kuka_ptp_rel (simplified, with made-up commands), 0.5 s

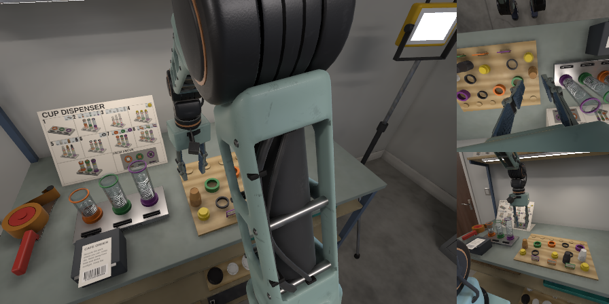R joints -19 14 -18 111 7 51 -12, 480 34 214, 8 2 -100, -17 99 1, 46. Torso joints 396. Base. Camera -1 104 692, 71 -27 -65, -36 -93 0

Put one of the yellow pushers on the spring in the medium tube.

PTP_REL {A1 10.01, A2 1.67, A3 -5.93, A4 3.81, A5 3.56, A6 -2.63, A7 -18.05}
